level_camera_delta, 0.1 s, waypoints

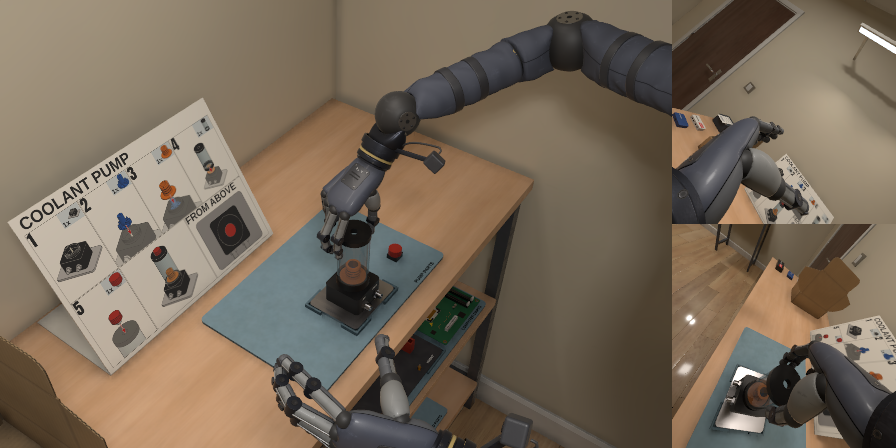R 32 851 887, 0 100 1, -75 0 -66, 63, tips 15 8 124, 24 86 126, 6 86 126, -10 40 66, -22 39 59. L 2 633 478, -40 -11 91, 89 19 42, 96, tips 15 12 123, 21 -106 124, 4 -106 125, -13 -107 122, -28 -104 102. Camera 1860, 0 68 74, 100 0 0

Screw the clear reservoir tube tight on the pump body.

R501500499500439500501t499499500i500500500m500500500r500500500l501500499 L500500500
